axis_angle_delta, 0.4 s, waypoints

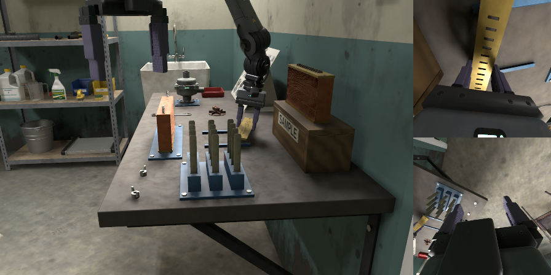R 464 2 315, 0 0 -100, 0 -100 0, 94. L 193 593 40, -10 -11 -99, -84 -52 14, 43. Base. Camera 903 -254 374, -69 64 -33, 68 73 -2

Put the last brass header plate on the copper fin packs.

right position: 0.0 0.0 0.0
left position: -6.6 -9.8 9.9; rotation: 0.36 -0.23 0.91 8.4; gripper: 3.3
base: 0.0 0.0 0.0
